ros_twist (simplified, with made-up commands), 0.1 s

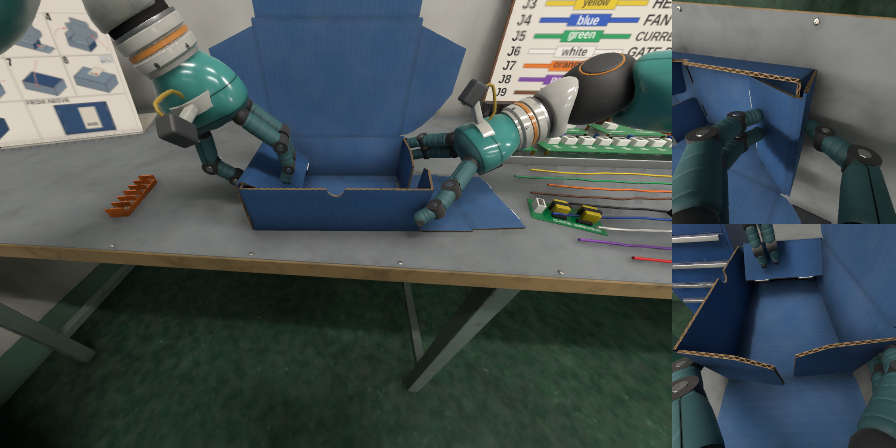R 494 -104 838, 1 85 -53, 100 -1 -1, 126, tips 0 -90 135, 12 97 132, -12 94 134. L 475 101 860, 20 -34 -92, 1 94 -34, 43, tips 0 31 146, 12 -30 147, -12 -29 147. Base. Head 0 42. Camera 191 0 1023, 74 0 -67, 0 -100 0

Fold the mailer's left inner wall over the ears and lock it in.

right_twist: {linear: {x: 0.000, y: 0.000, z: 0.000}, angular: {x: 0.00, y: 0.00, z: 0.00}}
right_gripper: {position: 0.126}
right_thumb: {thumb_x: 0.000, thumb_y: 0.014, thumb_z: 0.010}
right_index: {index_x: 0.000, index_y: 0.000, index_z: 0.000}
right_middle: {middle_x: 0.000, middle_y: 0.000, middle_z: 0.000}
left_twist: {linear: {x: 0.000, y: 0.000, z: 0.000}, angular: {x: 0.00, y: 0.00, z: 0.00}}
left_gripper: {position: 0.041}
left_thumb: {thumb_x: 0.000, thumb_y: 0.000, thumb_z: 0.000}
left_index: {index_x: 0.000, index_y: 0.000, index_z: 0.000}
left_middle: {middle_x: 0.000, middle_y: 0.000, middle_z: 0.000}
cmd_vel: {linear: {x: 0.000, y: 0.000}, angular: {z: 0.00}}
head: {pan: 0.00, tilt: 0.00}
